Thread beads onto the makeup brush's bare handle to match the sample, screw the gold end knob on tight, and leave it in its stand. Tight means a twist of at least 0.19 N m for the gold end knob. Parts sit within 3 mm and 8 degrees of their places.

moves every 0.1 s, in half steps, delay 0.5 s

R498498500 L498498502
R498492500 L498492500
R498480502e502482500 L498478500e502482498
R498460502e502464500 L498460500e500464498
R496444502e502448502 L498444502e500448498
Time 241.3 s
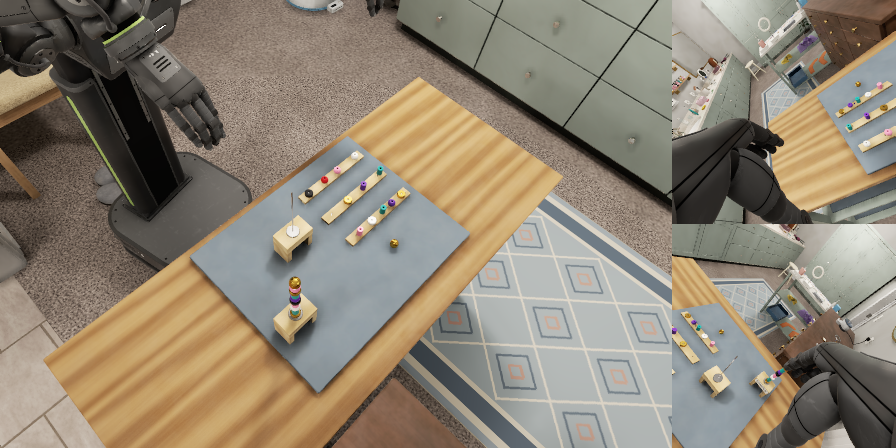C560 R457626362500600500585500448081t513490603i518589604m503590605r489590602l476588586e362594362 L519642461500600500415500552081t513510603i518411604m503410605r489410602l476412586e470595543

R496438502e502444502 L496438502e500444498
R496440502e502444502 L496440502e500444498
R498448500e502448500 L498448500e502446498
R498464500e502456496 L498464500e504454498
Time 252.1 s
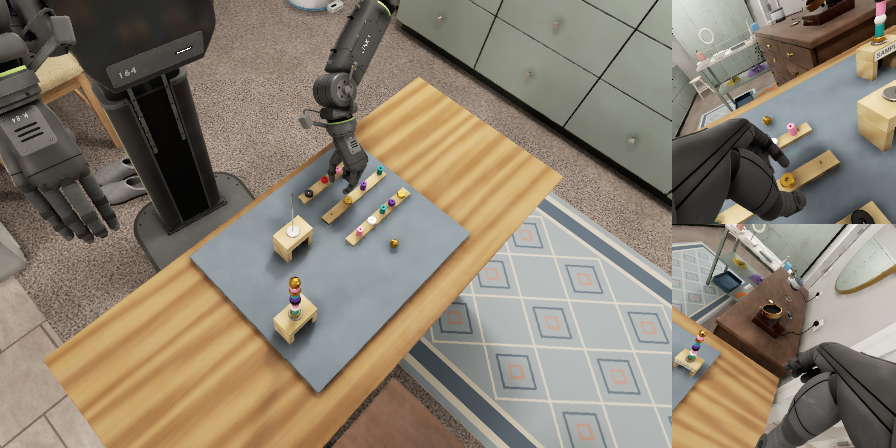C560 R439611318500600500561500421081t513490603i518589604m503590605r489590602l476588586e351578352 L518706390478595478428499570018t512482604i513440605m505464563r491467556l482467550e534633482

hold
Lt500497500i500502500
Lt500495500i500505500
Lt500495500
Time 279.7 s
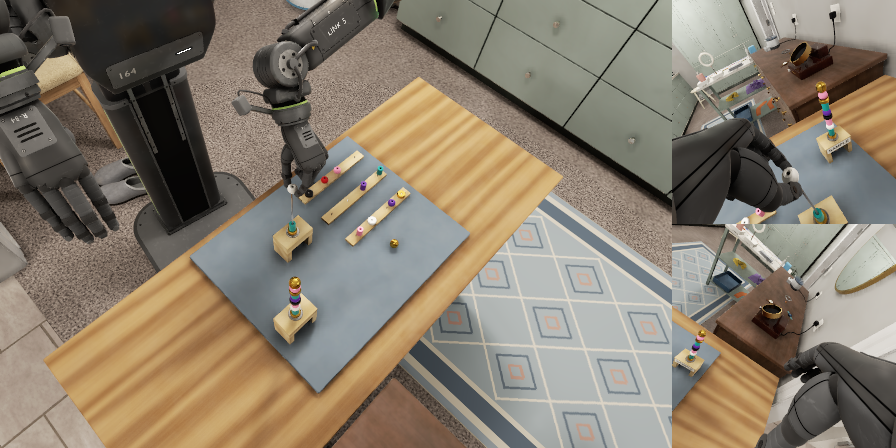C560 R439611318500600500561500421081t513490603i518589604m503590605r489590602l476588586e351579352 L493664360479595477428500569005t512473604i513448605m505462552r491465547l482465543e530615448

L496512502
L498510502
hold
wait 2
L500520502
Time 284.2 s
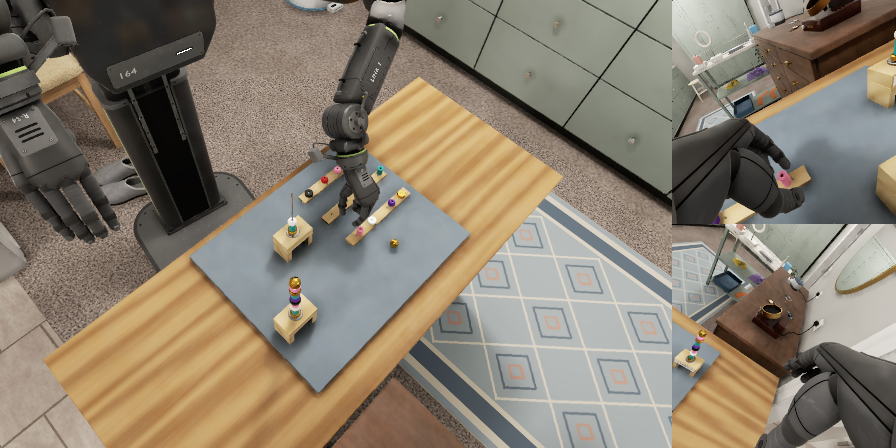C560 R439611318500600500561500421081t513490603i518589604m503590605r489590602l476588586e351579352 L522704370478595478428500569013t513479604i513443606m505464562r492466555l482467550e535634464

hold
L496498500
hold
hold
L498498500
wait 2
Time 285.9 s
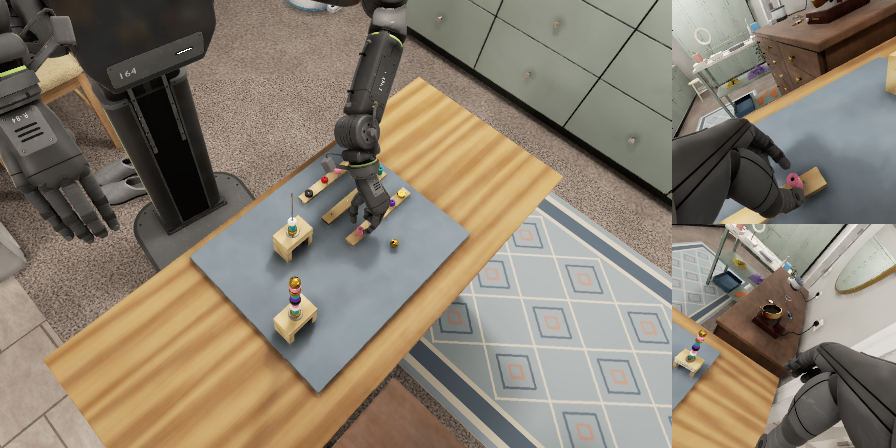C560 R439611318500600500561500421081t513490603i518589604m503590605r489590602l476588586e351579352 L529709368479595478428500569013t513479604i513443606m505464562r492466555l482467550e534636461

Lt500495500i500506500
hold
Lt500496500i500506500
Lt500496500i501506500
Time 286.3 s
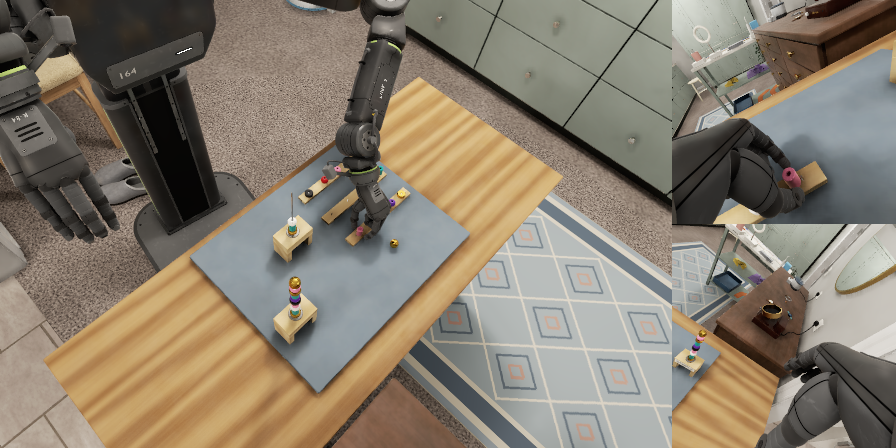C560 R439611318500600500561500421081t513490603i518589604m503590605r489590602l476588586e351579352 L530714368479595478428500569013t513479604i513443606m505464562r492466555l482467550e534638460

Lt500496500i501506500
Lt500498500i500504499
Lt501494498i501507497m500500499r500500499l500500499
Lt501491497i502509496m500500497r500500497l501500498
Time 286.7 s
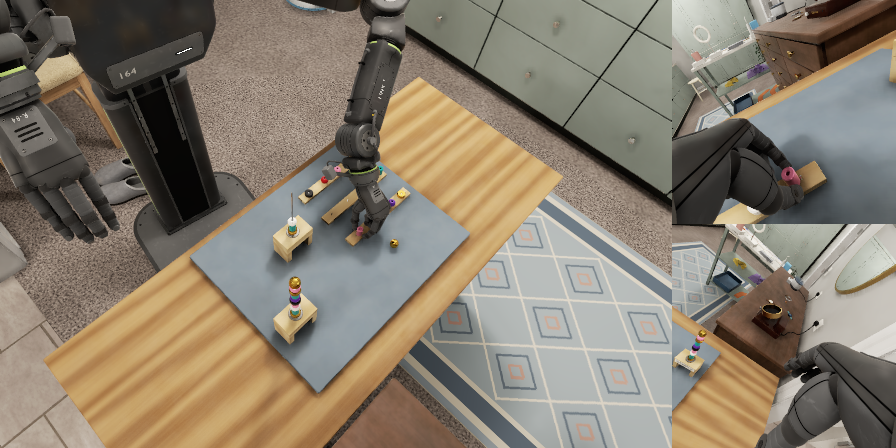C560 R439611318500600500561500421081t513490603i518589604m503590605r489590602l476588586e351579352 L529714368479595478428500569007t513475604i513447606m505464562r492466555l482467550e534638460

Lt501490497
Lt500489497i501510497m500500497l501499498
Lm500500497r500500498l501500498
Lt501490497r500500498l500500498
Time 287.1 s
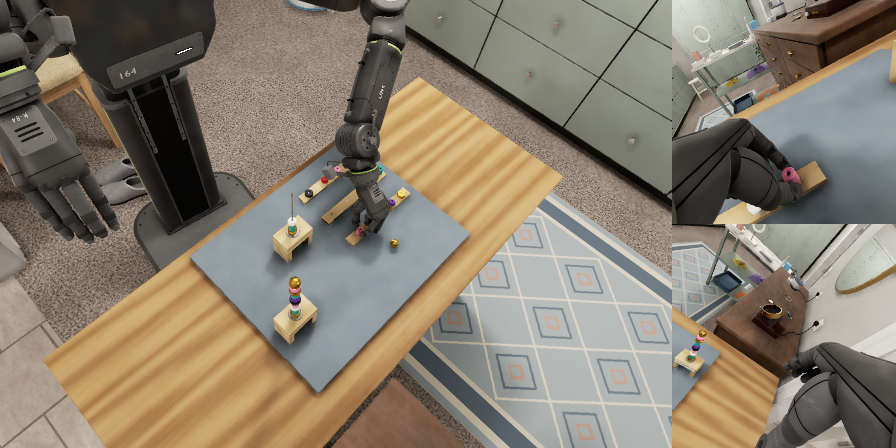C560 R439611318500600500561500421081t513490603i518589604m503590605r489590602l476588586e351579352 L529714368479595477428500569004t513474605i513451606m505464562r492466555l482467550e534638460

hold
Lm500500497r500500498l500500498
L500490502
L498474502
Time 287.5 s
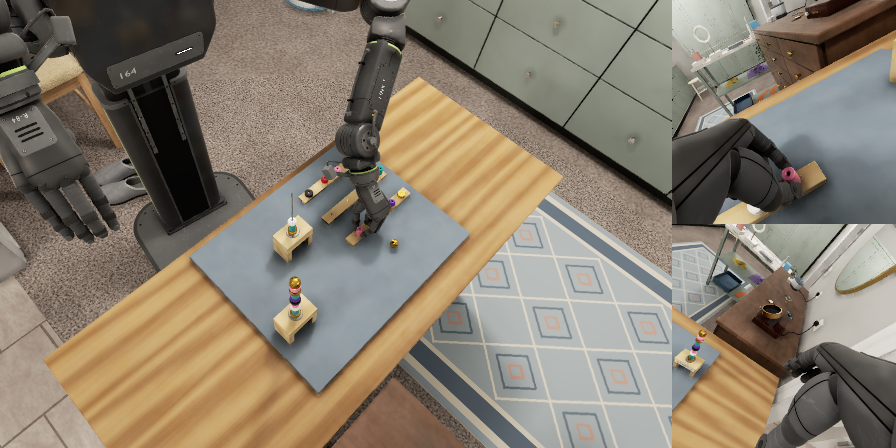C560 R439611318500600500561500421081t513490603i518589604m503590605r489590602l476588586e351579352 L529714368479595478428500569003t513473604i514452605m505464559r492466553l483467548e534638460

L494456500m500499498r500499498l500499499
L484442501
L468428498e502464502
L450412497e502456500
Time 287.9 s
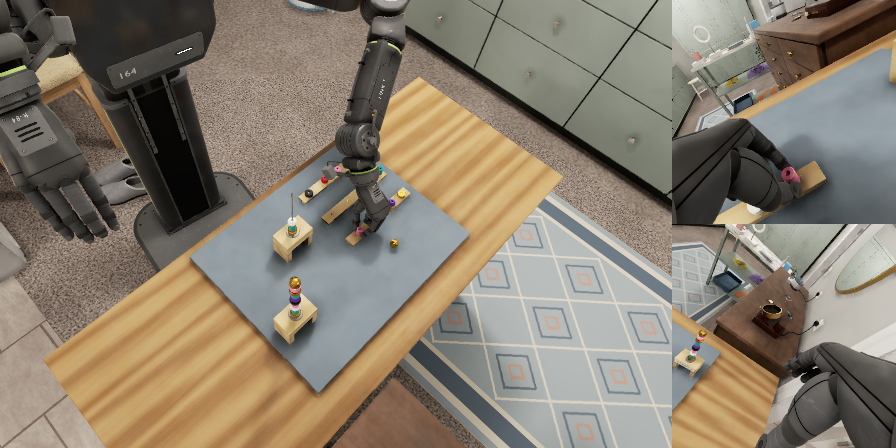C560 R439611318500600500561500421081t513490603i518589604m503590605r489590602l476588586e351579352 L529714368479595478428500569002t513473604i513452606m506464556r492467550l482467546e534638460

Re502496500 L436398496r500499499l500499499e500450496
L428392495e500448494
L426390495
L426388495
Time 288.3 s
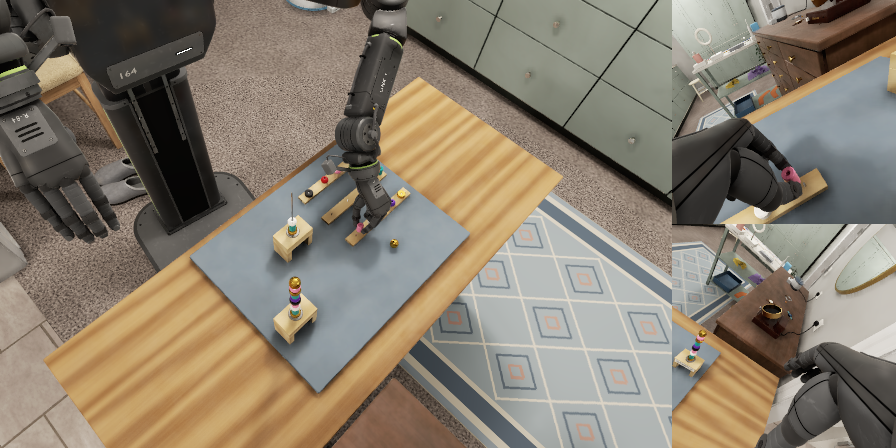C560 R439611318500600500561500421081t513490603i518589604m503590605r489590602l476588586e351579352 L529708367479595477428500569003t513473604i513452606m506463553r492466548l482466544e534636462

L426388495
L426388495e488440473
L425398491
L427414485
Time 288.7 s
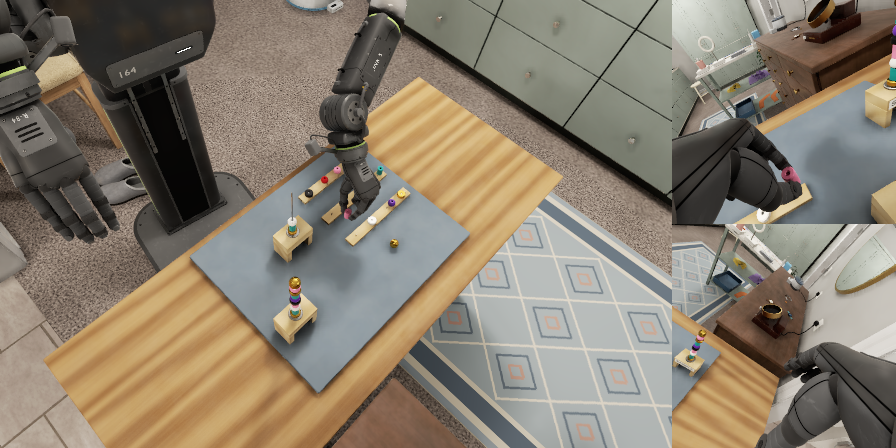C560 R439611318500600500561500421081t513490603i518589604m503590605r489590602l476588586e350578352 L519693367479595477427501569003t513473604i513452606m506462553r492465547l482465543e534628462

L432442476
L444470470
L460492471
hold
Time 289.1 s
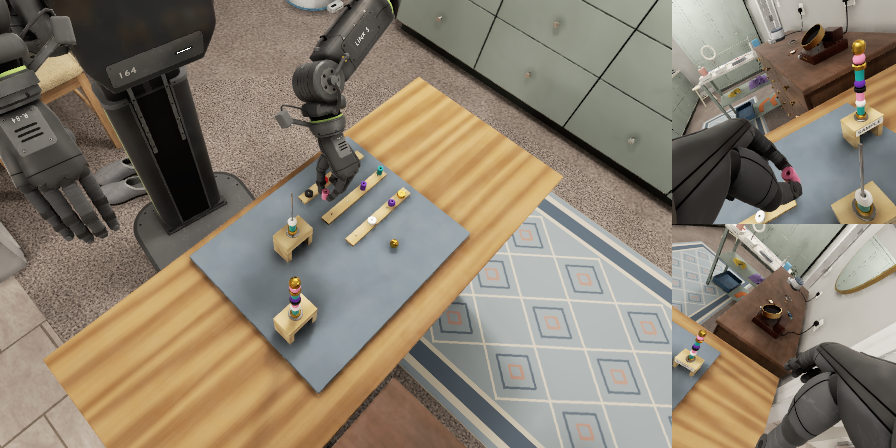C560 R439611318500600500561500421081t513490603i518589604m503590605r489590602l476588586e351578352 L507674366479595477427501569003t513472604i513452606m506462553r492465547l482465543e533619459

hold
hold
hold
hold
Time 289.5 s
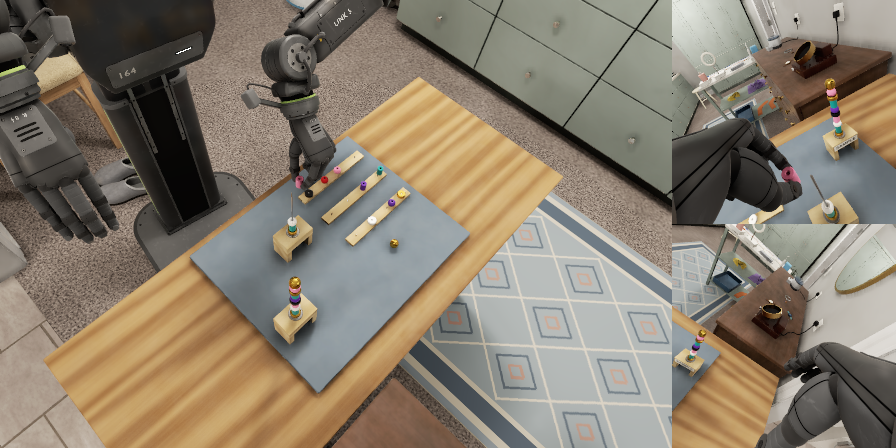C560 R439611318500600500561500421081t513490603i518589604m503590605r489590602l476588586e351578352 L496662362479595478428500569003t513472604i513452606m506462553r492465547l482465543e531612451

hold
L500500502
hold
hold
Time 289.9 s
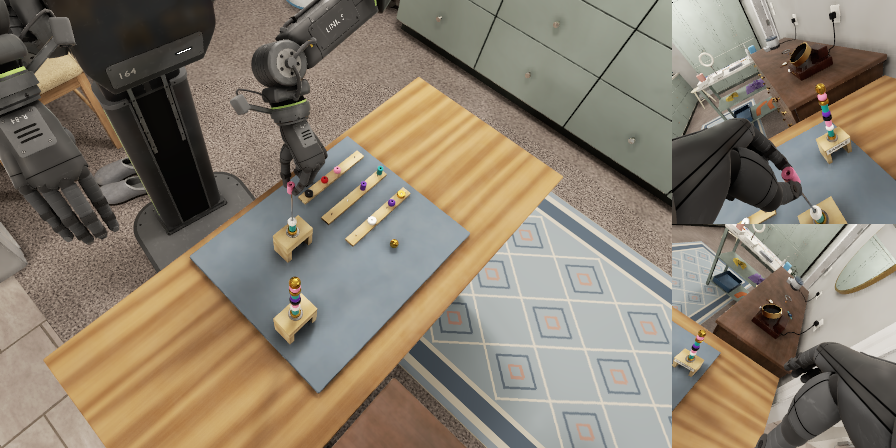C560 R439611318500600500561500421081t513490603i518589604m503590605r489590602l476588586e351578352 L493663359479595478428500569003t513472604i513452606m506462553r492465547l482465543e529612447

hold
L500502502
L500506502
L500510502
L500512504
L500512504
hold
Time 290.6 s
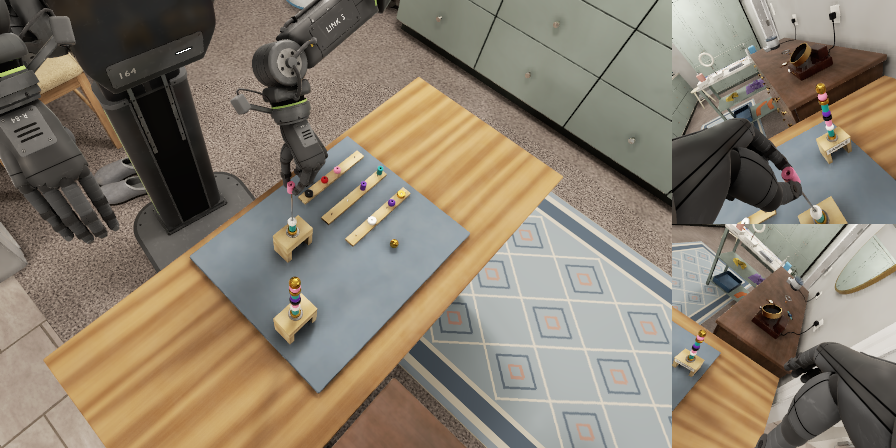C560 R439611318500600500561500421081t513490603i518589604m503590605r489590602l476588586e351578352 L493663360479595478428500569003t513472604i513452606m506462553r492465547l482465543e530612447

hold
hold
L498518502
L498538502e504516496
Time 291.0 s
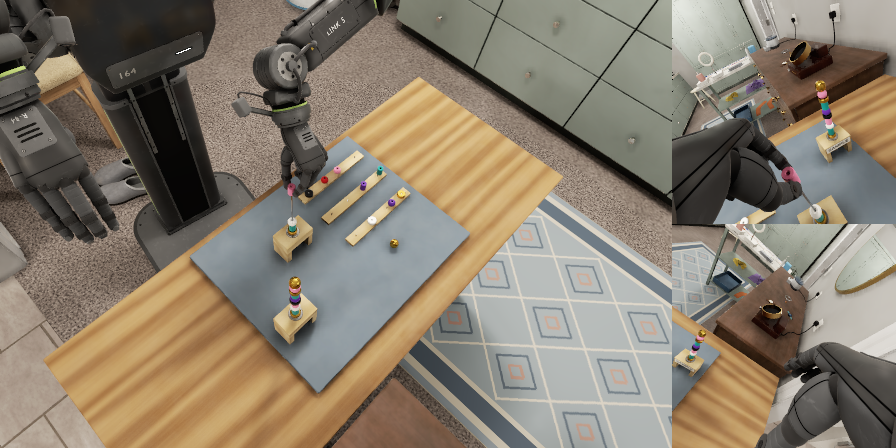C560 R439611318500600500561500421081t513490603i518589604m503590605r489590602l476588586e351578352 L493665360479595477428500569003t513472604i513452606m506462553r492465547l482465543e530613447

L498566502e501530486
L500582502e501538484
L500588502
L500582502
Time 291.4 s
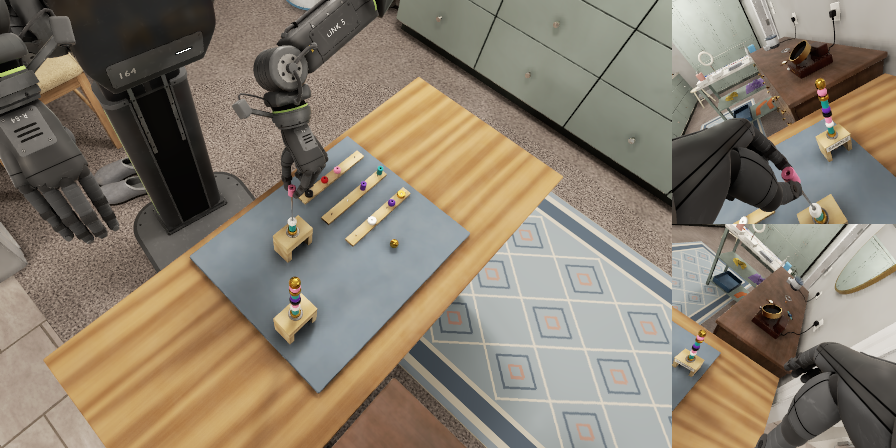C560 R439611318500600500561500421081t513490603i518589604m503590605r489590602l476588586e351578352 L493665360479595477428500569003t513472604i513452606m506462553r492465547l482465543e530614447

L498562502
L498544504t501493498i501508498r500499500
L498522504t500498499i500503499
L500510502t500501500i500499500r500501500
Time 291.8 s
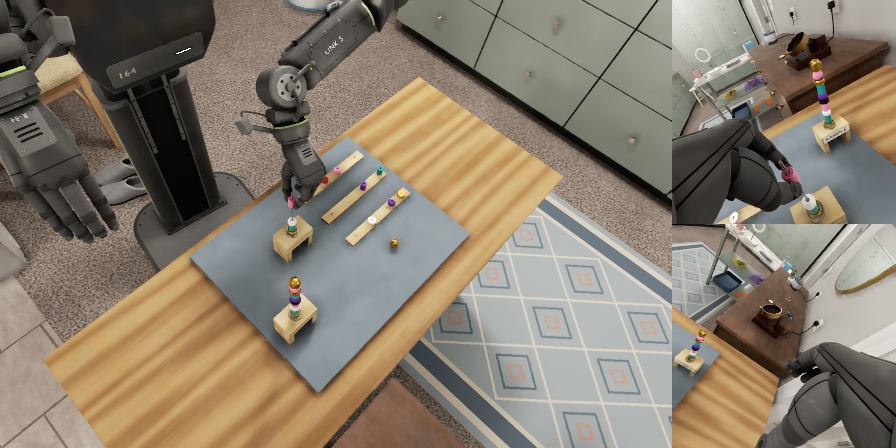C560 R439611318500600500561500421081t513490603i518589604m503590605r489590602l476588586e351578352 L493677360479595478428500569003t513472604i513452606m506462553r492465547l482465543e530618446

Lt500501500r500501500
Lt500501500i500498500
Lt500502500i500498500
Lt500506500i499493499m500500501r500500501l500500501
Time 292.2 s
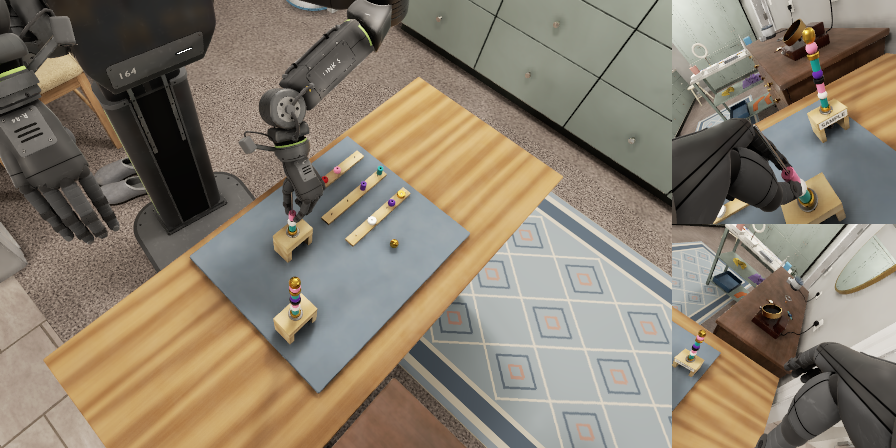C560 R439611318500600500561500421081t513490603i518589604m503590605r489590602l476588586e351578352 L493686360479595478428500569003t513473604i513451606m506462553r492465547l482465543e530625444

Lt500504500m500501504l500501503
Lt500501500i500496500m500501503r500501505
Li500499500m500501506r500501504l501501504
Ll500500503
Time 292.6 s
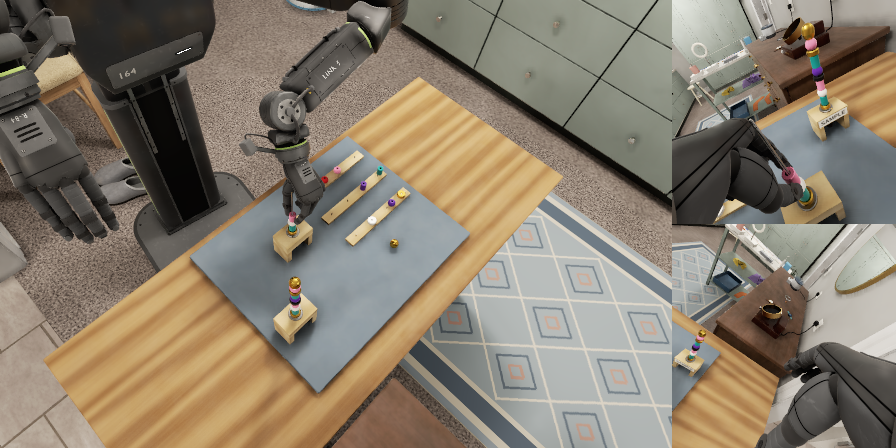C560 R439611318500600500561500421081t513490603i518589604m503590605r489590602l476588586e351578352 L493688360479595478428500569006t513474605i513450606m506462553r492465547l482465543e530625444

Lm500500504r500500502
Ll500500501
Lm500500502r500500503l501501502
hold
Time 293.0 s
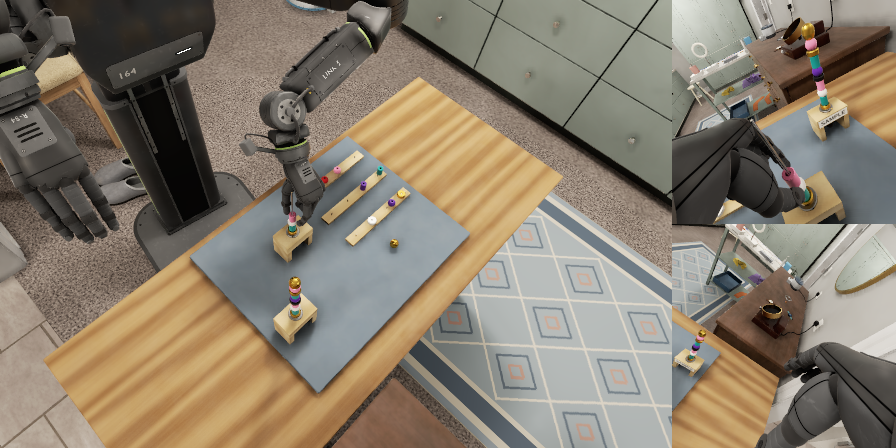C560 R439611318500600500561500421081t513490603i518589604m503590605r489590602l476588586e351578352 L493688359479595478428500569012t513478605i513443606m506463556r492466550l482466546e530625444

hold
L513496517
L526496536t500503500i500497500
L536504564t500504500i500496500e519500571
L534520586e520506585
L519544601
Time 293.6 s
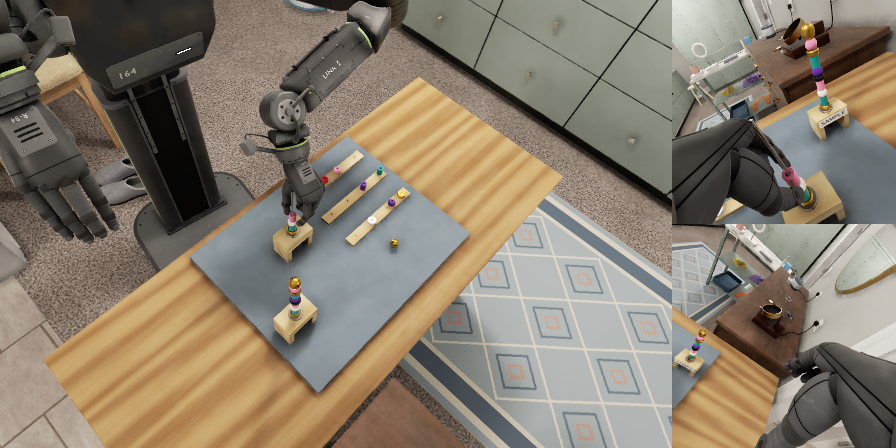C560 R439611318500600500561500421081t513490603i518589604m503590605r489590602l476588586e351578352 L493688359479595478428500569011t513478605i513444605m506464562r492466555l482467550e530625444

L501564608
L487578611
L483578605
L484566589
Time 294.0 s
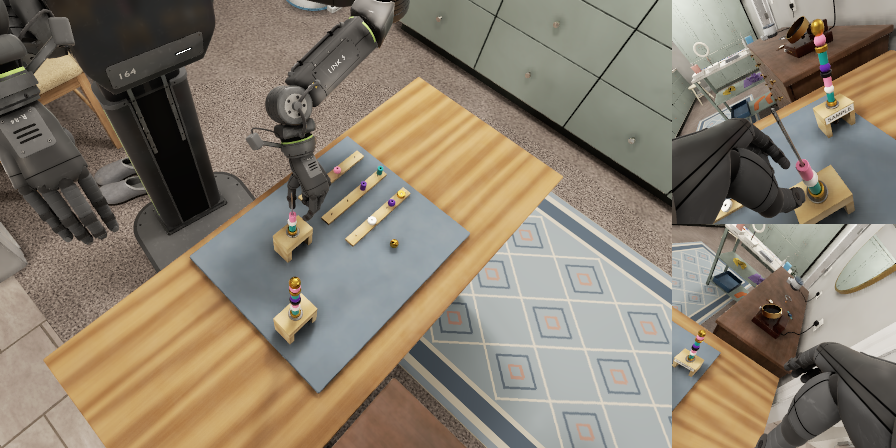C560 R439611318500600500561500421081t513490603i518589604m503590605r489590602l476588586e351578352 L497688364479595477428500569014t513480605i513441605m506464562r492466555l482467550e532625450

L486550569
L491530543
hold
hold
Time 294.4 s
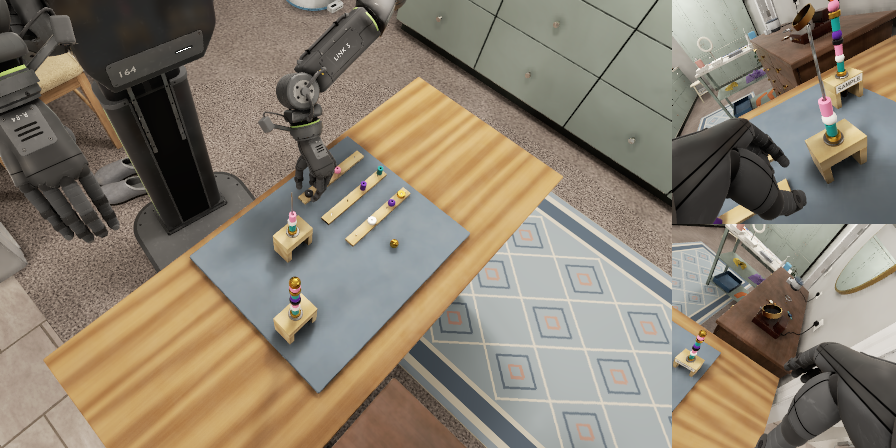C560 R439611318500600500561500421081t513490603i518589604m503590605r489590602l476588586e350578352 L499697381479595477428501569017t513481605i513440605m506464562r492466555l482467550e535631465

hold
hold
hold
L510508495e502496494
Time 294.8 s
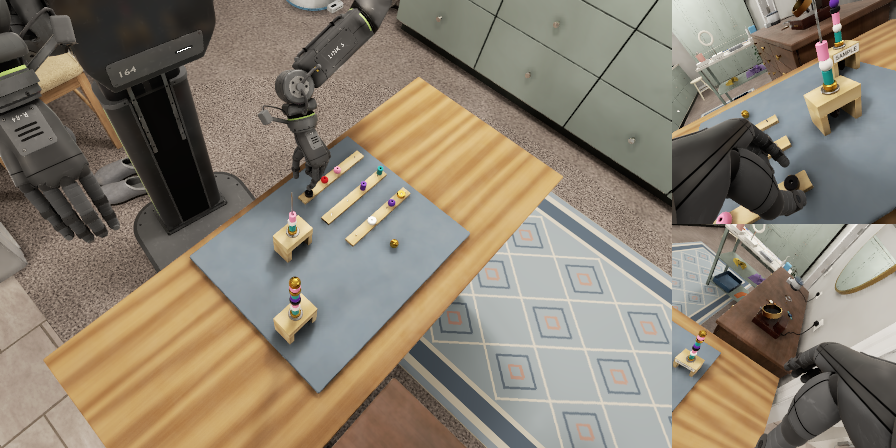C560 R439611319500600500561500421081t513490603i518589604m503590605r489590602l476588586e351578352 L497707394479595477428500569017t513481605i513440605m506464562r492466555l482467550e534638474

L517520491e503496492
L523530486e501504488
L521534487
L516534493
L508528497500500500500
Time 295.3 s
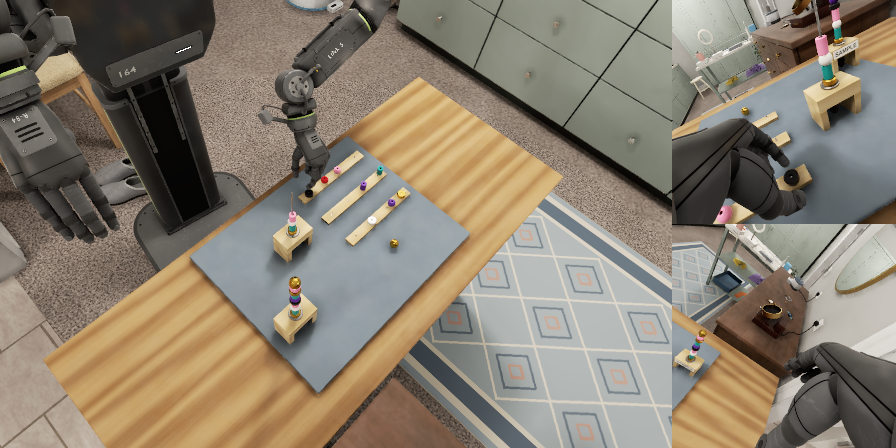C560 R439611318500600500561500421081t513490603i518589604m503590605r489590602l476588586e351578352 L496707395479595477428500569017t513481605i513440605m506464562r492466555l482467550e534638475

L502518500
hold
hold
Lt500496500i500503500
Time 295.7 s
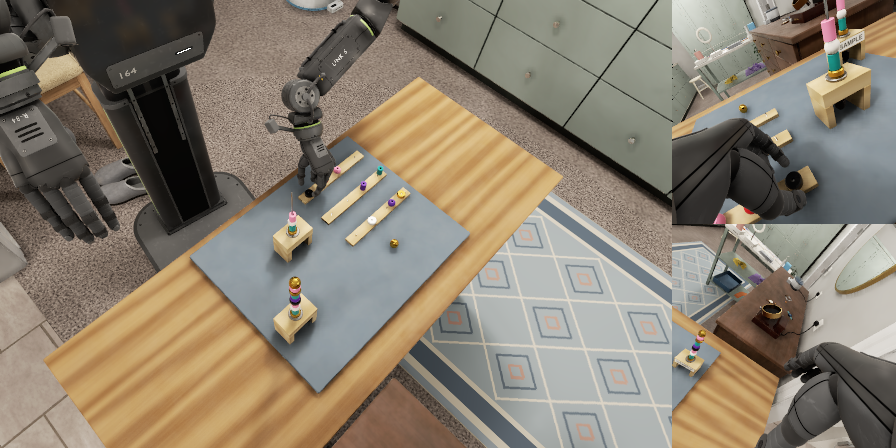C560 R439611318500600500561500421081t513490603i518589604m503590605r489590602l476588586e351578352 L500712393479595478428500569017t513481605i513440605m506464562r492466555l482467550e534638473

Lt500494500i500505500
Lt500494500i500505500
Lt500499500i500505500
Lt500501500i500505500
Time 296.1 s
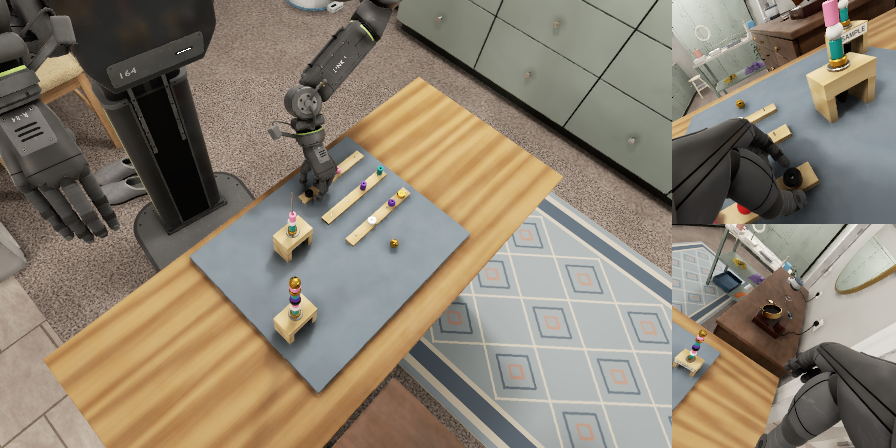C560 R439611318500600500561500421081t513490603i518589604m503590605r489590602l476588586e351578352 L501715392479595478428500569017t513481605i513440605m506464562r492466555l482467550e534640473

Li501505500
Li501506500
L498500502t500495499i500503499
Lt500491498i500505498m500500498r499500498l500500498
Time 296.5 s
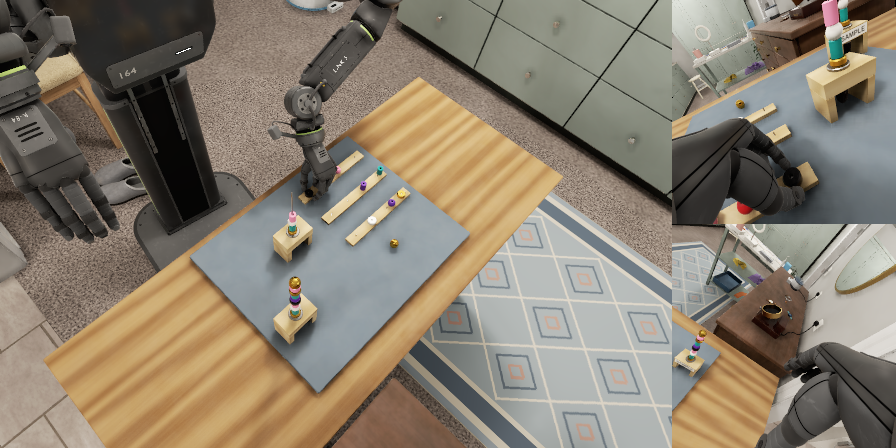C560 R439611318500600500561500421081t513490603i518589604m503590605r489590602l476588586e351578352 L501715392479595478428500569011t513478605i513444605m506464562r492466555l482467550e534640473

Lm500500497
Li501506499r500500497l500500498
Lt500495499m500500497l500500498
Lr500499498
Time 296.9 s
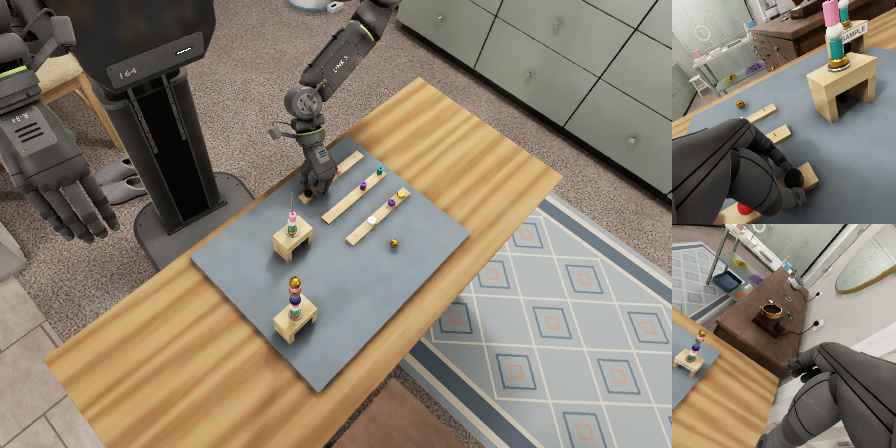C560 R439611318500600500561500421081t513490603i518589604m503590605r489590602l476588586e351578352 L501715392479595478428500569010t513479605i513449606m506464562r492466555l482467550e534640473

Li501506498l500499499
Lt501493499i501507498m500499499r500499499l500499499
Lt501492498m500499498r500499498l500499499
Lt501491498i501508497l500499498
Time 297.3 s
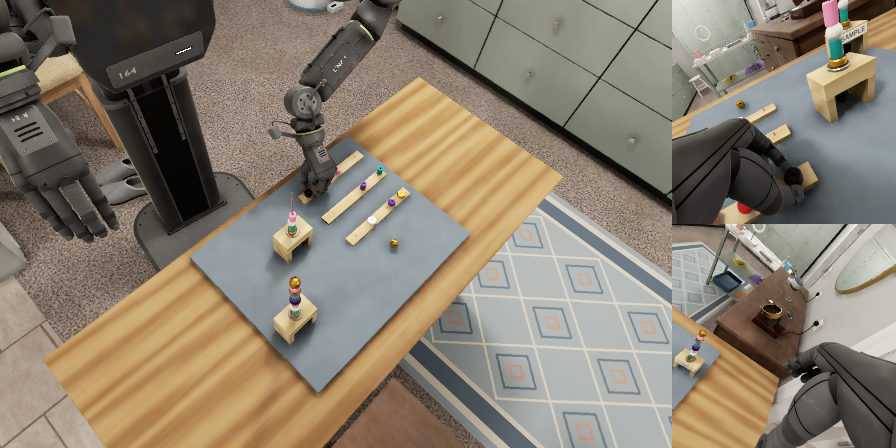C560 R439611318500600500561500421081t513490603i518589604m503590605r489590602l476588586e351578352 L501715392479595478428500569008t513476604i513448606m506464559r492466553l482467548e534640473

L498492500t501490498i502510497m500500498r500500498
L498478500m500500498r500499498l500499498
L498460496t500492498i501508497m500500498
L497444488t501494498i500505498
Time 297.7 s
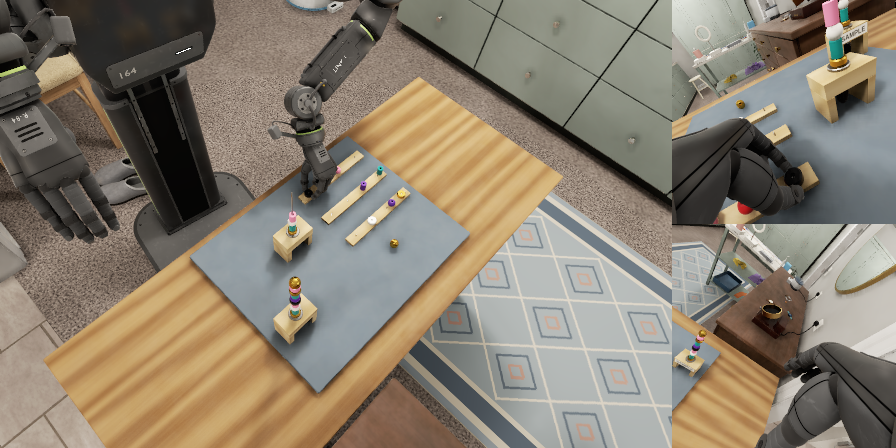C560 R439611318500600500561500421081t513490603i518589604m503590605r489590602l476588586e351578352 L501715392479595478428500569008t513476605i513449606m506463557r492465551l482466546e534640473

L496428476t501495499m500500501r500501501l501501501e505460490
L495410460r500501502e504448472
L496398446m499500502l501501502
L494390438
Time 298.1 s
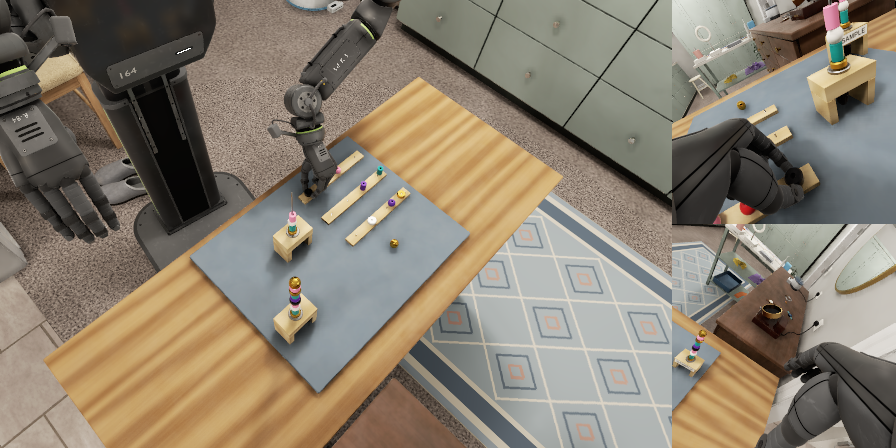C560 R439611318500600500561500421081t513490603i518589604m503590605r489590602l476588586e351578352 L501714392479595478428500569007t513476605i514449606m506463555r492464548l482465544e534640473

L494388436
L494386438e493434454
L494386438e491430456
L494386438
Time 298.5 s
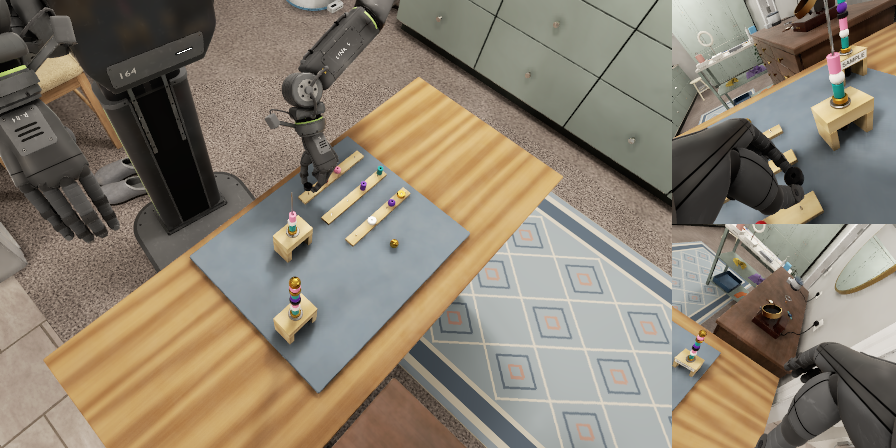C560 R439611318500600500561500421081t513490603i518589604m503590605r489590602l476588586e351579352 L501701388479595478428500569008t513476605i513449605m506463555r492465549l482466545e535634472

L488396437
L482414437
L474442442
L469472450
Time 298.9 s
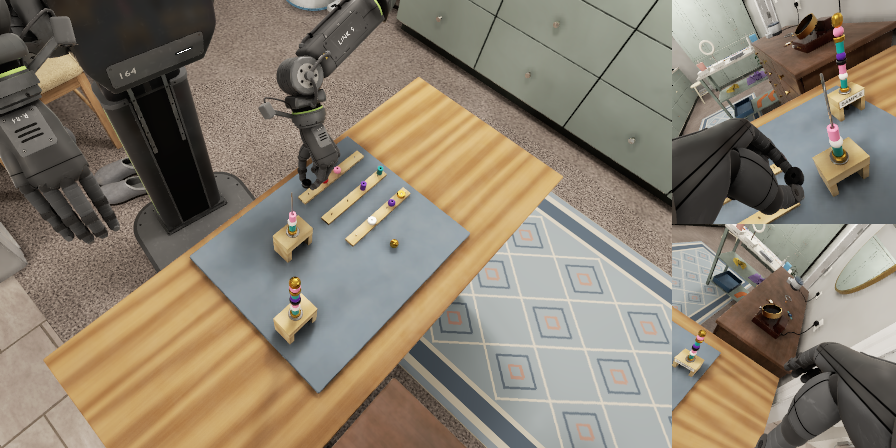C560 R439611318500600500561500421081t513490603i518589604m503590605r489590602l476588586e351578352 L500685378479595478428500569008t513476605i513449605m505463556r492465550l482466546e534624465

L470492464
hold
hold
hold
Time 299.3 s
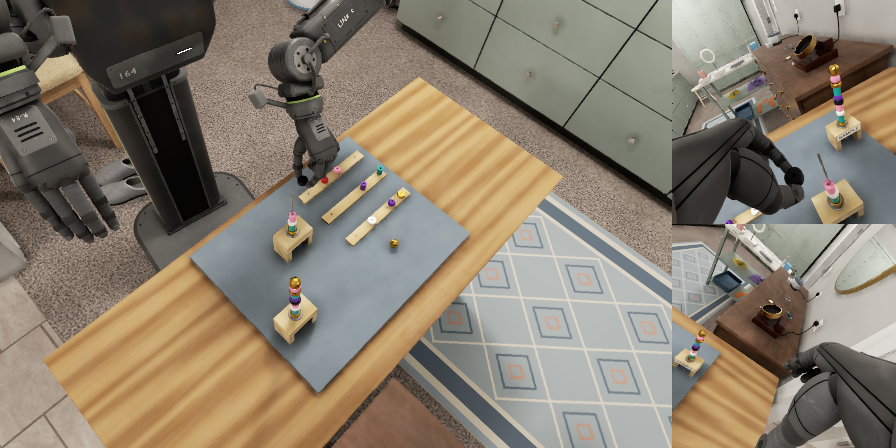C560 R439611318500600500561500421081t513490603i518589604m503590605r489590602l476588586e351578352 L498666366479595478428500569008t513476605i513449605m505463556r492465550l482466546e532614456

hold
L500502502
L500506502
L500510504e500500500
